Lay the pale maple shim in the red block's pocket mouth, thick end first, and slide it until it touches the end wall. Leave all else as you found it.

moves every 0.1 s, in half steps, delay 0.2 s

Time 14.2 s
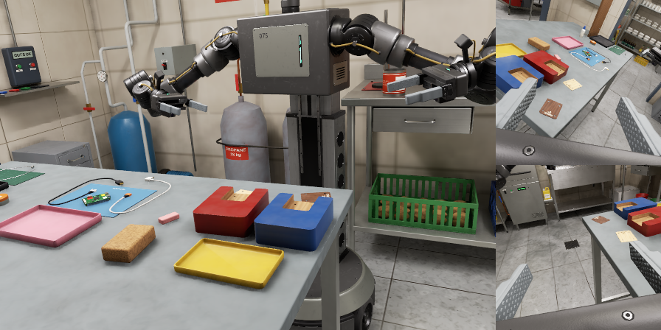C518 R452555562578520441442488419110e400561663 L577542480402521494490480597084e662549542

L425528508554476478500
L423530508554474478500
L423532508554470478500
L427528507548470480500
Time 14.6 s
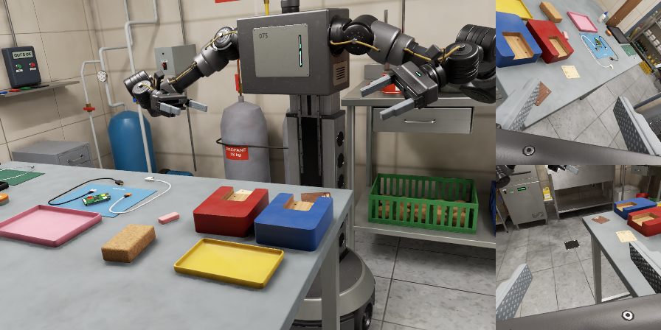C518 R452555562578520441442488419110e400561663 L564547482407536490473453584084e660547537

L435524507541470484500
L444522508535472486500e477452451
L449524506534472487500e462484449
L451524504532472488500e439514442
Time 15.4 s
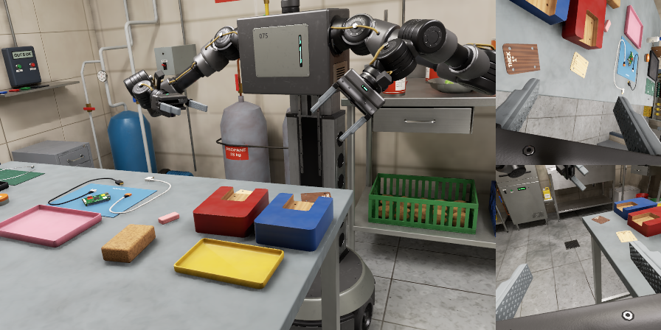C518 R452555562578520441442488419110e399561663 L539558484424563483435430530077e646537516

L421536509537452484500e384470429
L423540508535448484500e380464436
L425542508531446486500e377458446
L425544508529444486500e369452454
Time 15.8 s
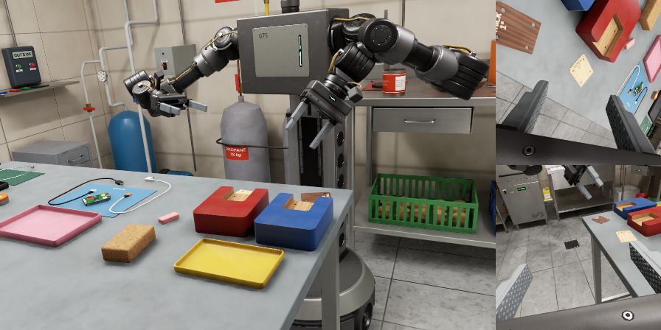C518 R452555562578520441442488419110e400561663 L522565486438575479425435489066e624536501

L423546508527442487500e366448464
L423546508523442488500e362446476
L425546510520442489500e362450489
L439538507514450491500e382462499
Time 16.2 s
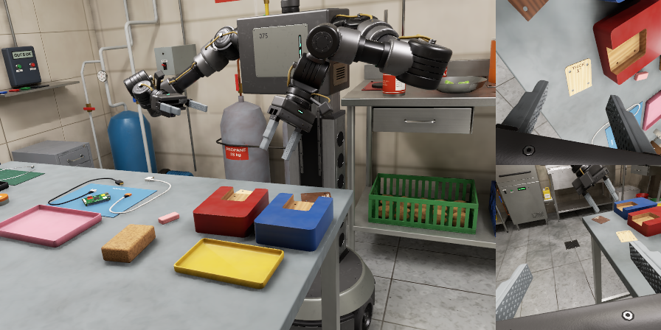C518 R452555562578520441442488419110e400561663 L507574488455585474432448448066e598527492

L456528506510462492500e411472504
L476516504505478496500e449482504
Le480492502
hold
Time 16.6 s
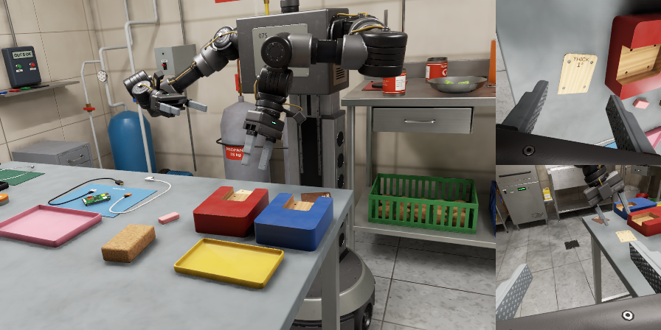C518 R451555562578520441442488419110e400561663 L495581489469590470450458424066e574519491

hold
hold
L494508500508500493500e489486499
L486516496517500486500e468474504
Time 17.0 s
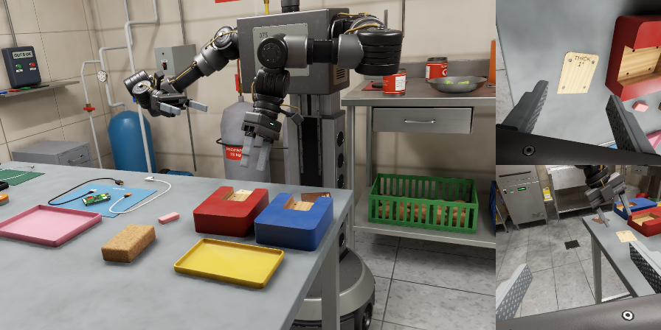C518 R452555562578520441442488419110e400561663 L495582489470590469451458424066e572518491

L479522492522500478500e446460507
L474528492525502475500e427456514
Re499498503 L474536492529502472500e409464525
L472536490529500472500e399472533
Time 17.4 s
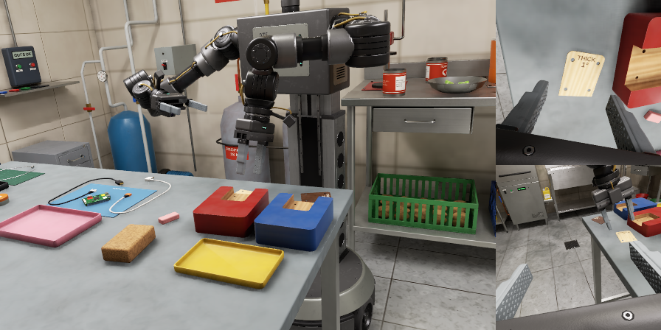C518 R452555562578520441442488419110e400561663 L492586488480596480447473420066e566513492

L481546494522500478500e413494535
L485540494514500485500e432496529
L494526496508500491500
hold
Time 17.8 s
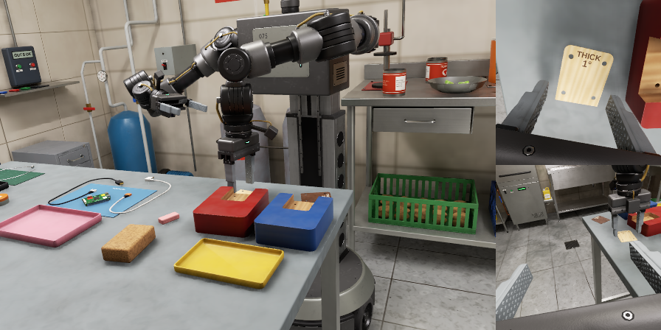C518 R451555562578520441442488419110e399561663 L487594487498600498444497417066e547508498

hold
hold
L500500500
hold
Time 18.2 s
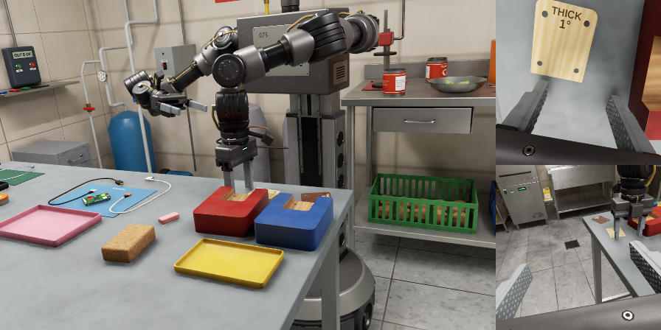C518 R452555562579520441442488419110e399560663 L487596486500600500444500417066e542508501

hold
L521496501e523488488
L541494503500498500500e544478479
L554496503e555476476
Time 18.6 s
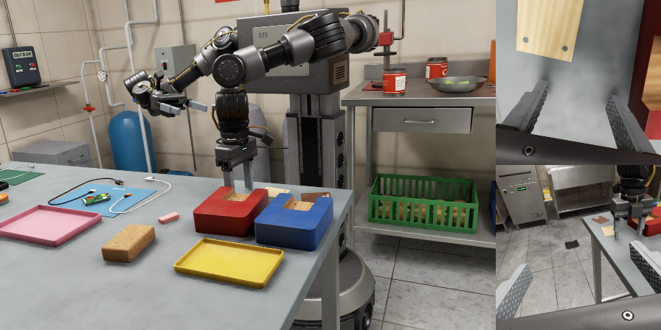C518 R451555562578520441442488419110e399560663 L487596486500600500444500417066e542508501

L551502507500498500500e545476483
L533504504500498500500
L511502503
hold
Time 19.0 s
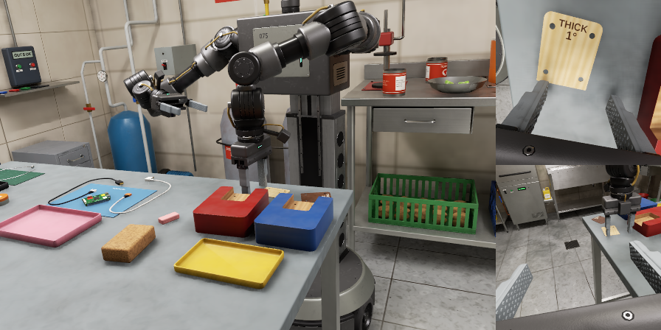C518 R452555562578520441442488419110e399561663 L497596487500600500445500417066e551504497

hold
hold
L513496502
L526494502
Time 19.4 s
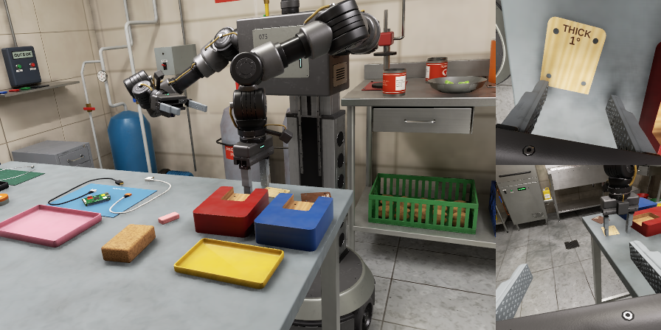C518 R452555562578520441442488419110e399561663 L497596487500600500445500416066e553503496

L534498501
L534504501500502500500
L521506501
hold
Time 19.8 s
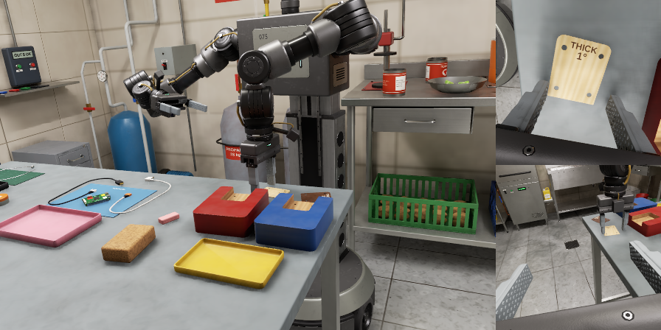C518 R452555562578520441442488419110e399561663 L503596487500600500445500416066e558503494

hold
hold
hold
L501504502
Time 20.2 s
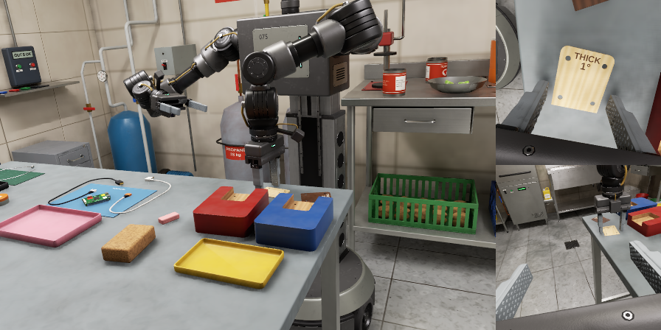C518 R451555562578520441442488419110e399561663 L504596488500600500445500417066e559503494

L500508500500500500497
L500508500
L500506500500500500497
hold
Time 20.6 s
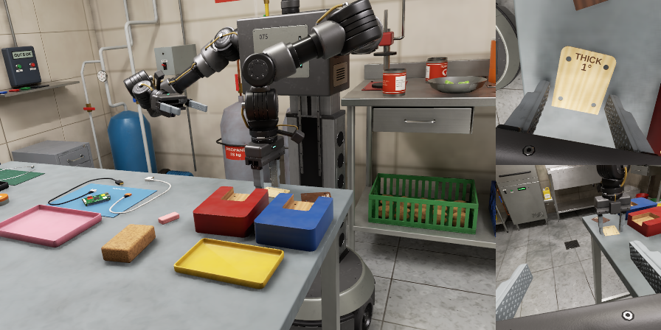C518 R452555562578520441442488419110e399561663 L504597488500600500445500417063e559504494

L500504500500500500497
R500500500
L500504500500500500497
hold
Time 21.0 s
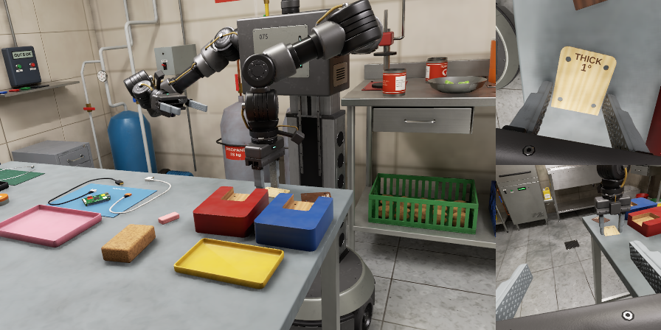C518 R452555562578520441442488419110e399561663 L504597488500600500445500417057e559504494

hold
L499482498500506500500
L497458497500516500500
L492438496500530500500
L491436497500544500500
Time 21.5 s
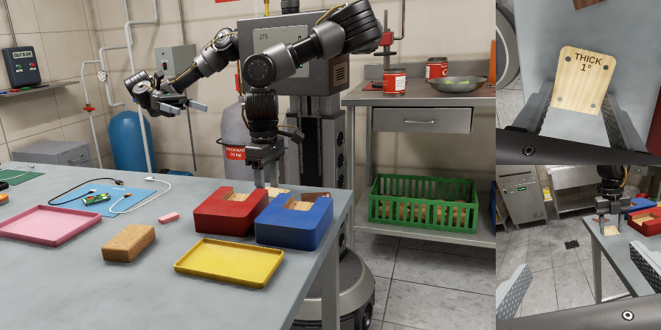C518 R452555562578520441442488419110e399561663 L503595487500600500442500418055e559501494

L487452494500556500500e489454510
L485472492500564500500
L484488490500566500500
L485496492500568500500
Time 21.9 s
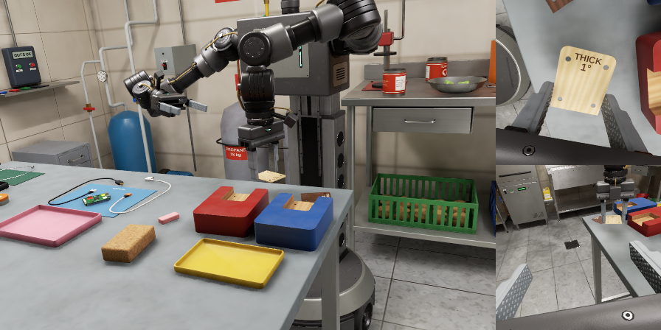C518 R452555562578520441442488419110e399560663 L501584486500600500419500441055e557492496

L484498490500568500500
L484502490500568500500
L484506490500570500500
L484510490500568500500
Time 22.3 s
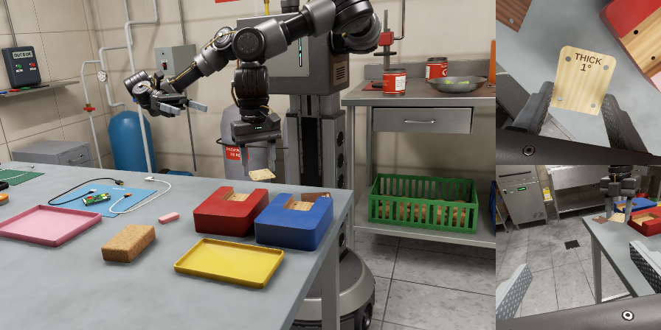C518 R451555562578520441442488419110e399561663 L499583485500600500402500479055e554491498

L486518488500556500500e476500510
L487524487499542503500e479506507
L492518490499524503500
L499508496
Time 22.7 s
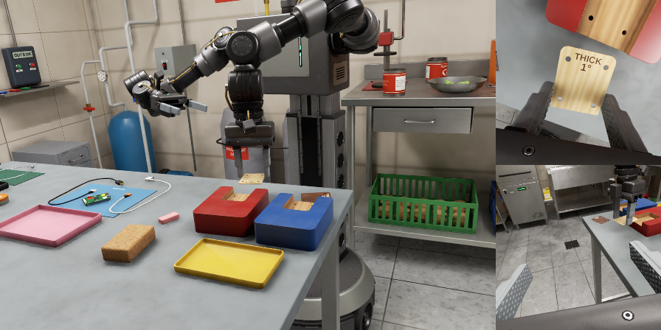C518 R452555562578520441442488419110e399561663 L495585483501600500403501525055e549490500

L502500499500500500500
hold
L500500500
hold
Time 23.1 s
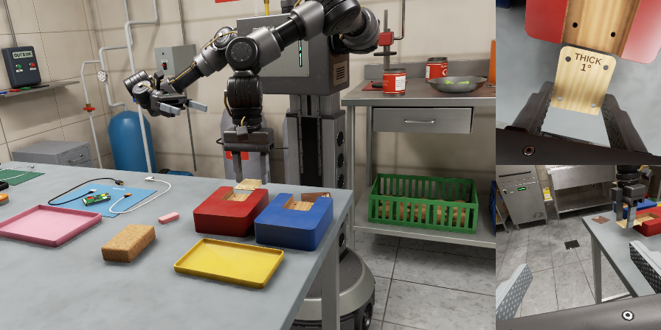C518 R452555562578520441442488419110e399561663 L494588482500600500406500535055e548491500

L499502498
L498502494
L496504487e494514500
L493504479e490518501
L489504474e484522503
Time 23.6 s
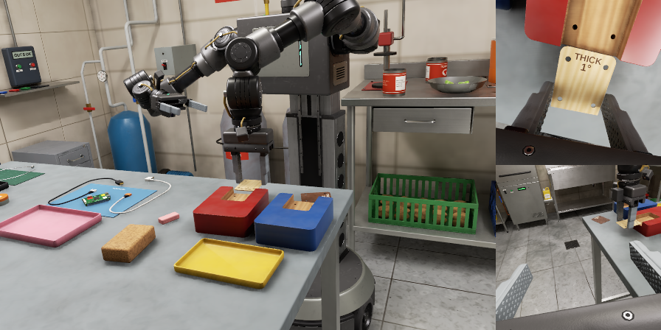C518 R452555562578520441442488419110e399561663 L494588481500600500406500535055e548491500

L489504472
L491506473
L492504475
L492502484
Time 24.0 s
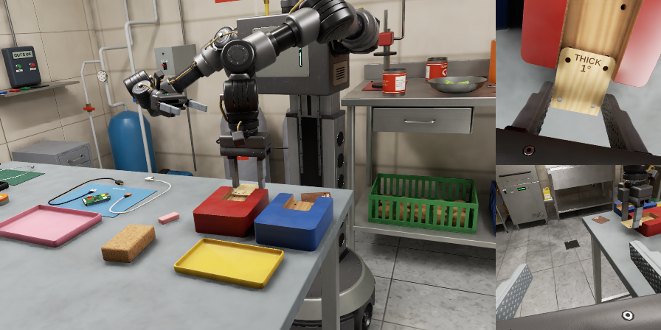C518 R451555562578520441442488419110e399561663 L492589476500600500406500535055e545495501

L496504489
L499504492500500500507
hold
hold
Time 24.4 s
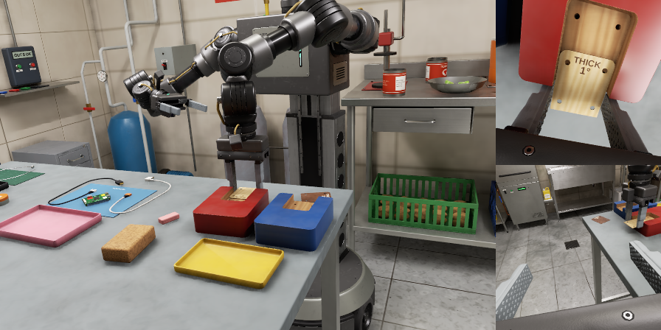C518 R451555562578520441442488419110e399561663 L491590472500600500406500535055e542497502

hold
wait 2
L501492502
L502486506498500501460
L505486515489500504460
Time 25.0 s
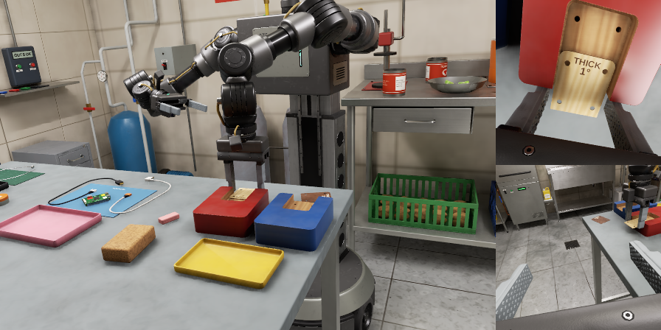C518 R451555562578520441442488419110e399561663 L491590472500600500406500535062e541497502

L511492526479500507460
L513496534471500509460
L514502535468500511471
L510510530470500512500
